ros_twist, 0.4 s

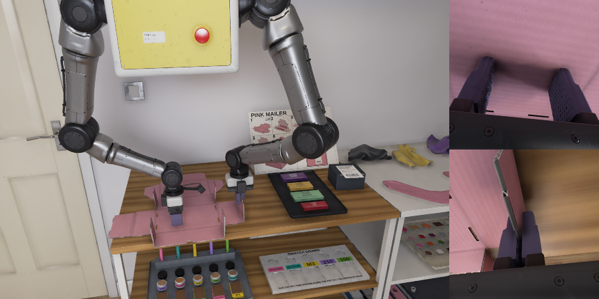R 174 -160 55, 0 0 -100, 14 -99 0, 2. L 138 76 15, 0 0 -100, -99 -13 0, 63. Base. Camera -875 -98 677, 93 -1 -37, -2 -100 -3

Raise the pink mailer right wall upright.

right_twist: {linear: {x: -0.003, y: 0.015, z: 0.051}, angular: {x: 0.00, y: 0.00, z: 0.00}}
right_gripper: {position: 0.000}
left_twist: {linear: {x: 0.000, y: 0.000, z: 0.000}, angular: {x: 0.00, y: 0.00, z: 0.00}}
left_gripper: {position: 0.064}
cmd_vel: {linear: {x: 0.000, y: 0.000}, angular: {z: 0.000}}
